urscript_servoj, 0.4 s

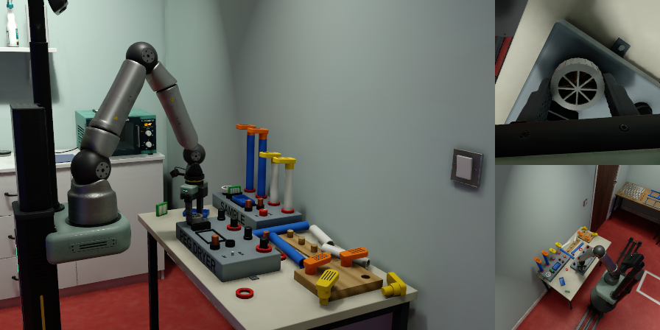R joints -27 27 -19 134 23 22 41, 396 57 88, 0 0 -100, 80 59 0, 58. Torso joints 518. Base. Camera -244 -1530 662, 46 86 -22, 88 -47 2
servoj([-0.4634, 0.4676, -0.3399, 2.3367, 0.4054, 0.3888, 0.7147])
rq_move(120)
set_torso([0.518])
set_base([0.000, 0.000, 0.0000])

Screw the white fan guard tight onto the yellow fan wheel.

servoj([-0.6495, 0.5148, -0.5474, 2.3380, 0.6509, 0.4347, 1.3604])
rq_move(130)
